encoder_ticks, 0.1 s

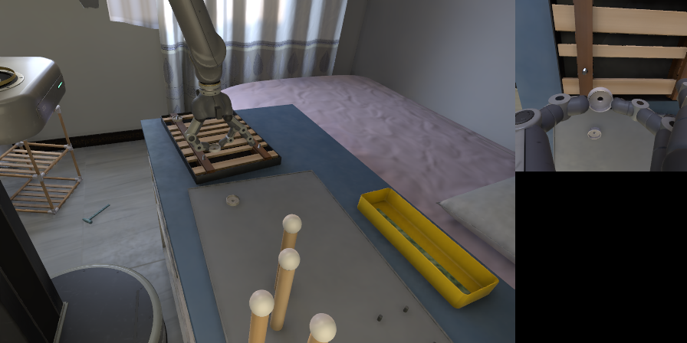R joints -23 41 -6 117 4 21 -8, 520 139 875, 6 0 -100, 98 20 6, 29, tips 0 -28 158, 30 111 167, 0 24 160, -30 111 167. Torso joints 852. Base. Camera 406 -676 1366, 25 78 -57, 96 -25 7
1792,2518,1981,3384,2097,2289,1959,29,0,-28,158,30,111,167,0,24,160,-30,111,167,852,0,0,2048

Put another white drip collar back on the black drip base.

1768,2516,1989,3412,2109,2267,1980,15,0,-26,157,30,111,168,0,21,159,-30,111,167,852,0,0,2048
